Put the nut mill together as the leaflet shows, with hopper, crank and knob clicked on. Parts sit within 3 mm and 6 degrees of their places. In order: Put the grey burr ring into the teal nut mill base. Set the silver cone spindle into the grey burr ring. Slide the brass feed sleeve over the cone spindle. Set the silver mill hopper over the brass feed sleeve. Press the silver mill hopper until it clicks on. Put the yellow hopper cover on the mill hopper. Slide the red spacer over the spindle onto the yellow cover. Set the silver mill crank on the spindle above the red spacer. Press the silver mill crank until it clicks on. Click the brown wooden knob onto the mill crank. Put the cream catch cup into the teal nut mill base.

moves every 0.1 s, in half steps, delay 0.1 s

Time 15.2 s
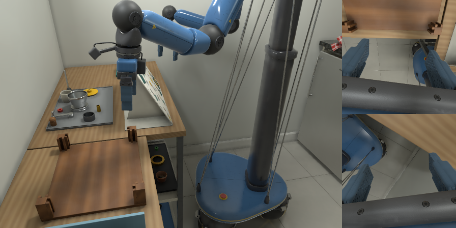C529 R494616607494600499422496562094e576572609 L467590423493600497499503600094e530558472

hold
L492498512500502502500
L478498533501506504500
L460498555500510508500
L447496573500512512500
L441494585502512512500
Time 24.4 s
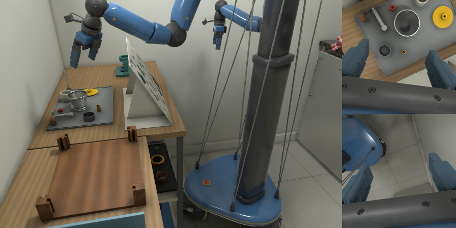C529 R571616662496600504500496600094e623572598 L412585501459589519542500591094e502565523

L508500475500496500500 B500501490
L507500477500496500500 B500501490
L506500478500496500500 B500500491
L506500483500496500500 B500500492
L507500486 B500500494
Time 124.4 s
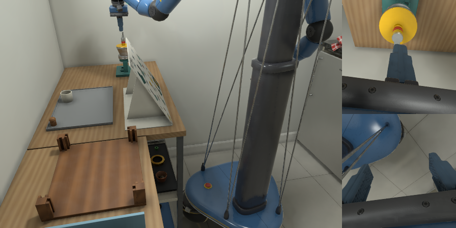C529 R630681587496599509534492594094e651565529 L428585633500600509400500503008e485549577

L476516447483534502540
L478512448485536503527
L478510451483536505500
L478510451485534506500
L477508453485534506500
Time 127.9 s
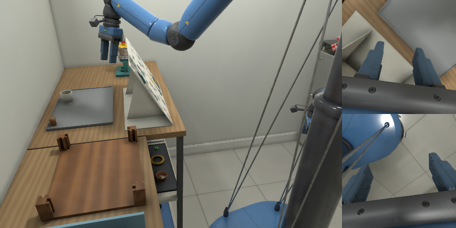C529 R650681495496599510532492594094e673565437 L436588507482597482428500570049e508556473

B489502500
B497503500
B500508500
L498504506500500500500 B500518500
L496502499 B499528500
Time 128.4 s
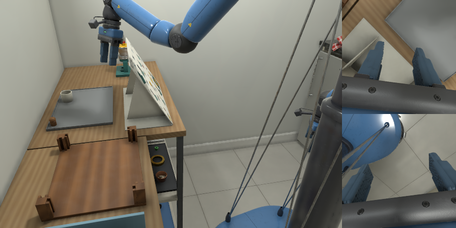C529 R650681491496600509532493594094e670565433 L435588503482597481428500570049e506556469

B498536501
B497542501
B497546501
B498547501
B499544501
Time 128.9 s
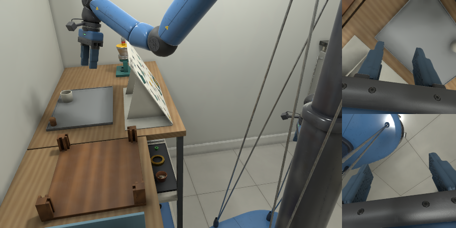C529 R626681480496599509532492594094e649565424 L411588491483597482428500569049e484556459

B499540500
B499534500
B499527501
B499518501
hold
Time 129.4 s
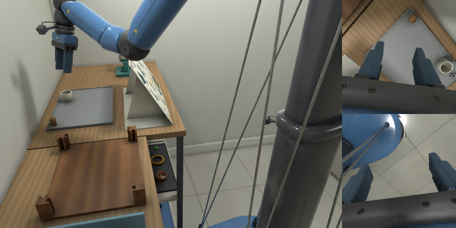C529 R610681474497599509532492595094e633565417 L395588484483597482428500569049e468556452

hold
hold
hold
hold
hold
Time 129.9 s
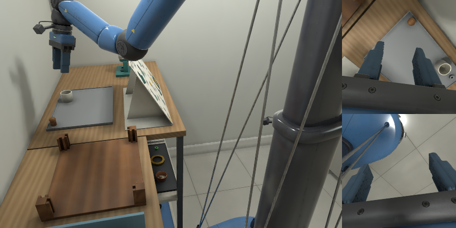C529 R611681474496600509532493595094e633565417 L397587485482597482428500569049e469556452

hold
hold
hold
hold
L497512500499508502500
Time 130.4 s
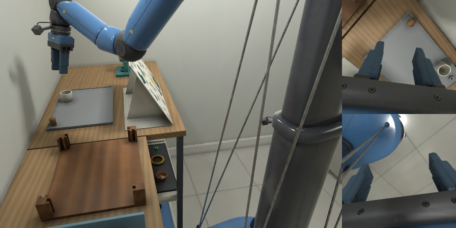C529 R610681474496599509532492595094e633565417 L395588484483597482428500569049e468556452

L487530497497516503500
L480546493495522506500
L474556494494528508500
L473562495495532509500
L473562495495534509500
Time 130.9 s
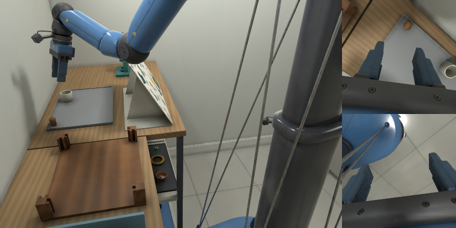C529 R610681474496599509532492595094e633565417 L391599483475595482443500582049e471559450

L474564494495534509500
L473562495497534510500
L471564497498534512500
L471564497498534512500
L474560496498532512500
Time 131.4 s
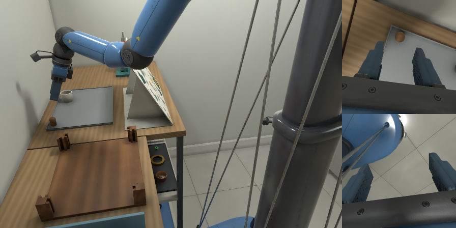C529 R610681474496599509532492595094e633565417 L383617482461592489472500596049e473562446

L476556498499530510500
L481546497499526507500
L486532498499518507500
L493516499499510504500
hold
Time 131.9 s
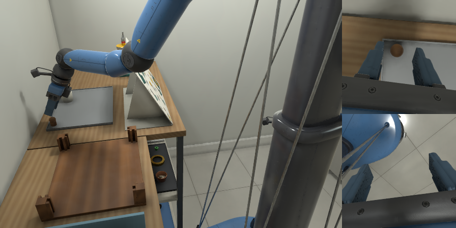C529 R610681474496599509532492595094e633565417 L378629481453588497494500600049e473563444

L500500500
hold
L500502500
L496512499
L494526498503500500500
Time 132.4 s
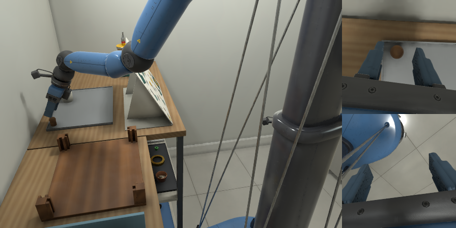C529 R610681474496599509532492595094e633565417 L377630481453588497495500600049e473562444

L497536497
L498538499
L500530500
L502522501
L503512500
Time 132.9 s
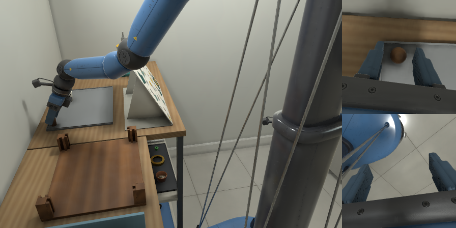C529 R610681474496599509532492595094e633565417 L377639481453588498495499600049e470560445

L500502500
hold
L500498500500500500460
L500500500500500500460
L500500500500500500460
L500500500500500500460
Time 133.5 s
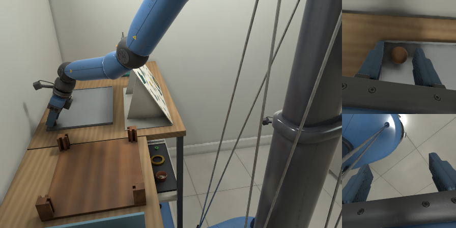C529 R610681474496599509532492595094e633565417 L377640481453588498495499600041e470560446

L500498500500500500467
hold
hold
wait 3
L500478500
L501454498
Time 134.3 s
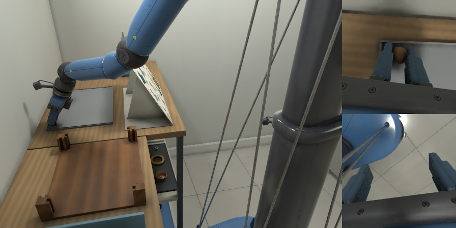C529 R610681474496600509532492595094e633565417 L377639481453588498495499600024e470561445

L509436492
L516424485
L524414478500502500500
L528410474
L529408472498502499500
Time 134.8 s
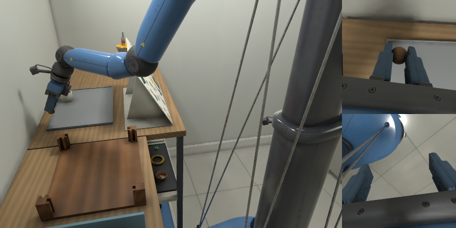C529 R610681474496600509532492595094e633565417 L381619477453588499496499600024e480567439

L529408472498502499500
L528406474498502499500
L526408475500502500500
L525412477500502500500
L522418477498502499500
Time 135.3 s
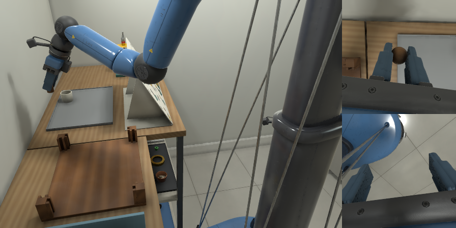C529 R610681474496600509532492595094e633565417 L389594470453588500498499600024e483569436

L518432482498502499500
L514452486
L508476494
L501492498500500500500
hold
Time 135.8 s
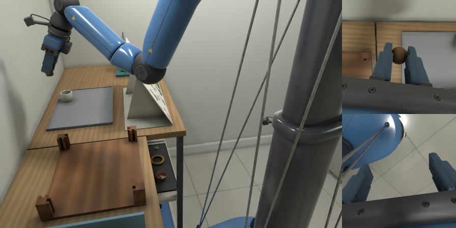C529 R610681474496599509532492595094e633565417 L393581467453588500500500600024e482569436

hold
hold
B500494500
B501482501
B501469501
B501459501
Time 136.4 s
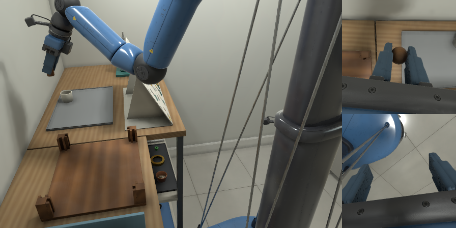C529 R616680476497599510531492595094e639565420 L397582468454589500499499600024e488569439

B501451500
B502447501
B502448501
B502453501
B501460501
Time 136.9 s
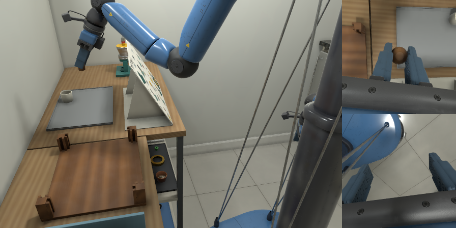C529 R640681487496599509531493595094e665565431 L423580479453588500499500600024e514569450

B501469501
B501480500
hold
B501499500
B503500501
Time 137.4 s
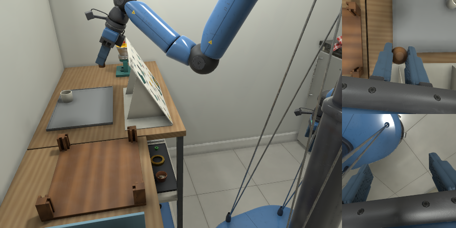C529 R651681492496599509531493595094e673565435 L434580484453588500499500600024e523569453

B506499501
B509498501
B511496501
B513495501
B516495501
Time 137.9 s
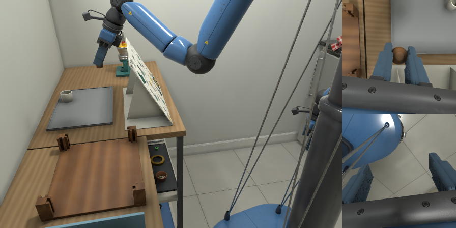C529 R650681496496599509531492595094e673565440 L432581487453588500499499600024e522569458

B518495501
B520495502
B522495502
B525495503
B527494503
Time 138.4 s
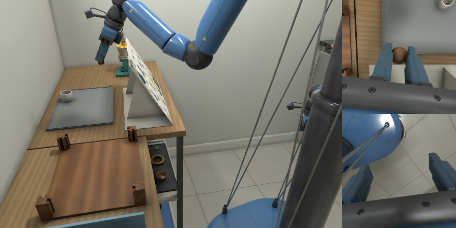C529 R648681508496599509530492595094e671565453 L430581497453588500498499600024e520569469

B528493503
B530492502
B532492502
B534492503
B535492504
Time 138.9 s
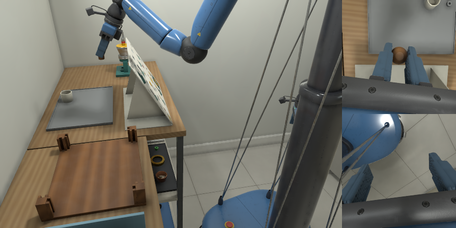C529 R645681525496599509529492595094e668565471 L427580512453588499497499600024e517569486

B537491504
B538490503
B540490503
B541490504
B541490504
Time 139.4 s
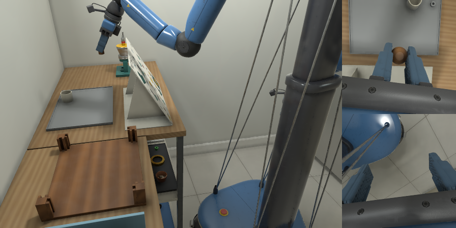C529 R640681547496599509528492596094e665565493 L423580531453588498496500600024e513569506

B542490504
B543490504
B544489504
B545489504
B545489504
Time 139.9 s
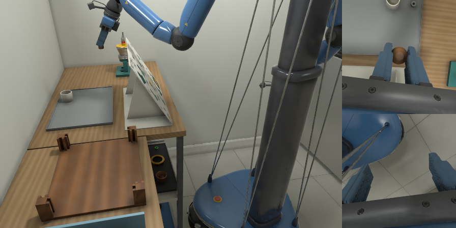C529 R635681572496599509526492596094e660565519 L418581552453588498494499600024e509569529

B545489504
B545489504
B545489504
B544489504
B544489505
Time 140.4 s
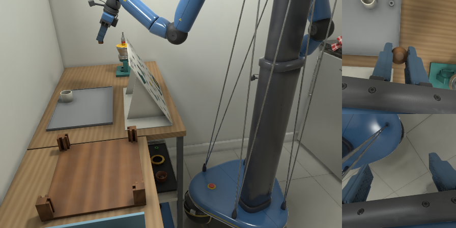C529 R629681598496600509525492597094e655565545 L412581575453588497493500600024e503569553

B544490505
B544490504
B543490503
B542490504
B541490504
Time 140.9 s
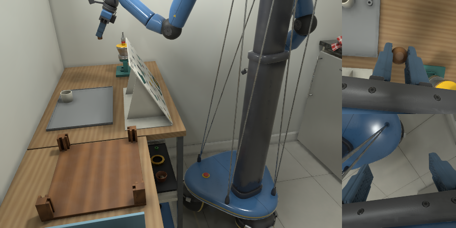C529 R623681622495600509523492597094e650565570 L406581596453588496491500600024e498569576

B539490504
B538490503
B537491503
B536491503
B534492504
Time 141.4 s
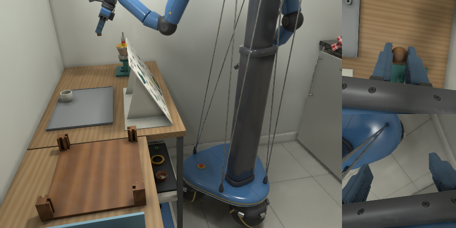C529 R617681644495600509522492597094e645565591 L401580615453588495490500599024e493569595

B533492503
B531493503
B529493503
B527493503
B525494502
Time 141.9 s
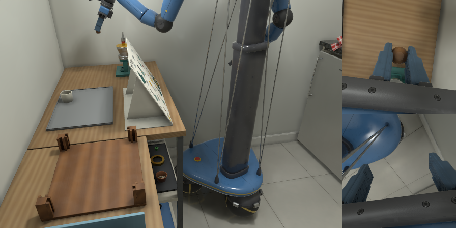C529 R612681662495600509521492598094e641565609 L396581630453588495488500599024e489569611

B523494502
B520495502
B518495502
B516496501
B514497501
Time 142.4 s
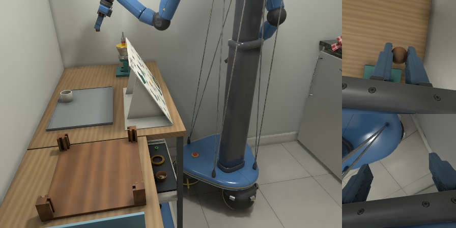C529 R609681674495600509520492598094e638565620 L393581640453588494488500599024e486569621

B512498501
B509498501
B507498500
B504499500
hold
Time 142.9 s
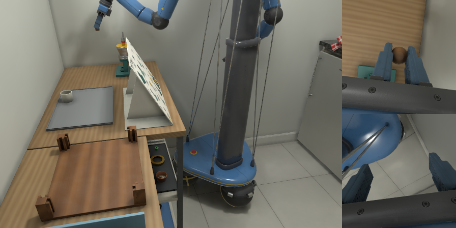C529 R607681679495600509520492598094e637565625 L392581645453588494487500599024e485569626

hold
L523498501500504500500
L544496506500506500500
L566496513500508500500
L583494516500512500500
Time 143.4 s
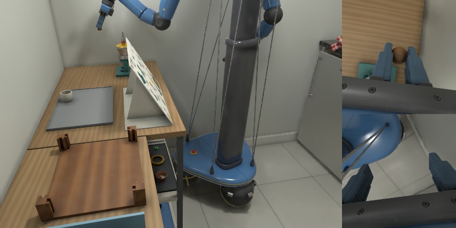C529 R607681679495599509520492598094e637565625 L398580646453588496490499600024e491571625

L593494515500514500500
L596496515499514499500
L593500515499514499500
L584502515500514500500
L566508513501510499500
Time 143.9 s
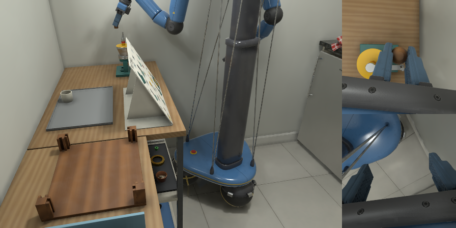C529 R607681679495599509520492598094e637565625 L425579651452588502505500600024e509576619

L546514512500508497500
L524510508
hold
hold
hold
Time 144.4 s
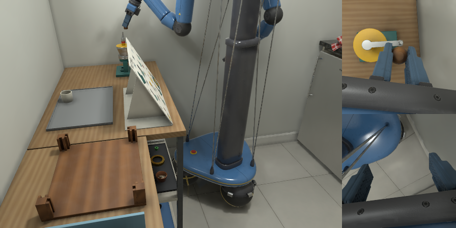C529 R607681679495599509520492598094e637565625 L432581652453588504508500600024e514577617

hold
L493502501
L484502504
L478504506
L478506506
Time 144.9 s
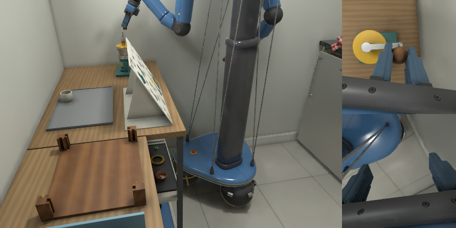C529 R607681679495599509520492598094e637565625 L429581653453588504508500600024e512576618

L486512505
L491514502500500503500
L497518500
L500522500
L501526499
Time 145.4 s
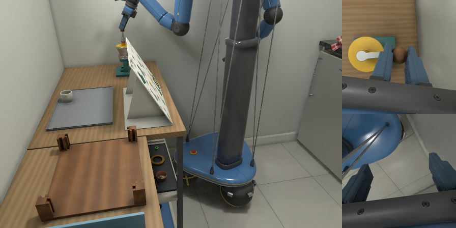C529 R607681679495599509520492598094e637565625 L426586654452588504508500600024e513577618

L503532497
L499524496499500499500
L500516492499498496500
L502520487497498494500
L504526483495498494500
